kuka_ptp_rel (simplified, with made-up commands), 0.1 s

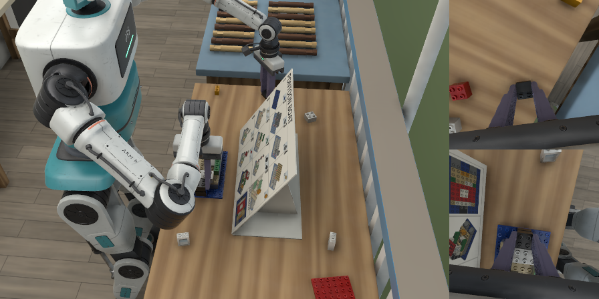R joints 57 32 -87 120 -122 95 1, 310 -105 48, 0 -7 -100, -100 6 -1, 30. L joints 71 49 -95 72 84 -68 -127, 519 362 20, 1 0 -100, -48 88 -1, 31. Torso joints 395. Base. Camera 419 -974 1067, -3 70 -71, 100 3 -1

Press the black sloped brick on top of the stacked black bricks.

R: PTP_REL {A1 0.34, A2 0.04, A3 0.30, A4 0.52, A5 0.47, A6 0.51, A7 0.26}
R: GRIP(0.0)
L: PTP_REL {A1 0.00, A2 0.11, A3 0.00, A4 0.13, A5 -0.02, A6 0.02, A7 0.03}
L: GRIP(0.0)
